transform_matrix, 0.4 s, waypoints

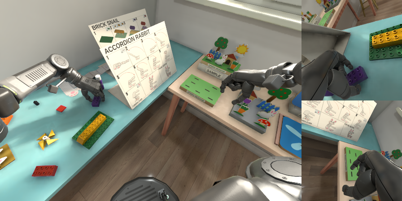R 300 -440 933, 0 1 -100, 100 0 0, 28, tips 15 17 124, 15 76 125, 6 44 74, -10 40 66, -21 39 60. L 600 47 759, 0 0 -100, 35 94 0, 28, tips 15 -17 124, 15 -77 126, 7 -44 74, -10 -40 66, -21 -39 60. Base. Camera 142 -34 1267, 55 -28 -78, -38 -92 6
right matrix: -0.004 1.000 -0.004 0.300 1.000 0.004 0.006 -0.440 0.006 -0.004 -1.000 0.933; gripper: 0.028; thumb: 0.015 0.017 0.124; index: 0.015 0.076 0.125; middle: 0.006 0.044 0.074; ring: -0.010 0.040 0.066; little: -0.021 0.039 0.060
left matrix: -0.936 0.351 0.003 0.600 0.351 0.936 -0.001 0.047 -0.003 0.000 -1.000 0.759; gripper: 0.028; thumb: 0.015 -0.017 0.124; index: 0.015 -0.077 0.126; middle: 0.007 -0.044 0.074; ring: -0.010 -0.040 0.066; little: -0.021 -0.039 0.060
base: 0.000 0.000 0.000

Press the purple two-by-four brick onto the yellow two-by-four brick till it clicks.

right matrix: -0.004 1.000 -0.004 0.301 1.000 0.004 0.006 -0.439 0.006 -0.004 -1.000 0.933; thumb: 0.016 0.017 0.124; index: 0.015 0.077 0.125
left gripper: 0.020; thumb: 0.015 -0.022 0.124; index: 0.015 -0.069 0.126; ring: -0.010 -0.041 0.066
